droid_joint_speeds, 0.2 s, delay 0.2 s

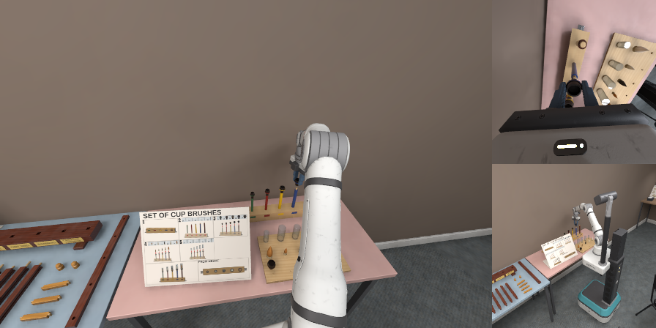R joints 25 45 72 0 64 53, 656 -272 236, -1 0 -100, -98 -22 1, 30. Torso joints 549. Base. Camera 10 131 819, 81 -18 -56, -22 -98 0

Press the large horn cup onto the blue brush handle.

[0.00, 0.04, 0.02, -0.01, -0.04, 0.00, 1.00, 0.000, 0.000, 0.000, 0.00]
